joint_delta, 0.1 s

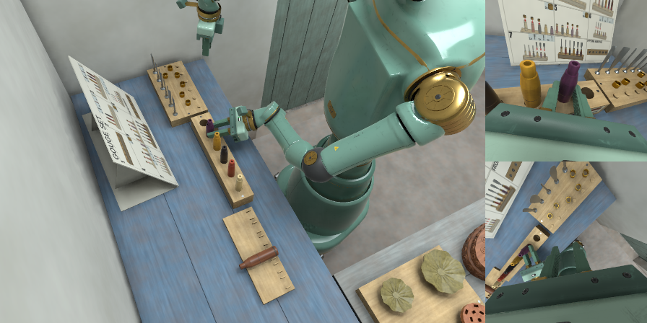R joints 73 47 -62 101 118 -127 -68, 498 -263 1016, 6 -2 -100, -34 -94 -1, 26. L joints 51 1 -99 74 -2 -84 -53, 516 -74 834, 93 -13 -36, -14 -99 -1, 26. Torso joints 361. Base. Camera 621 643 1814, -16 -50 -85, -98 21 6

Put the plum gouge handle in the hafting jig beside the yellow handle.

R500500500500500500500500 L500499499498499501501515 B500500500
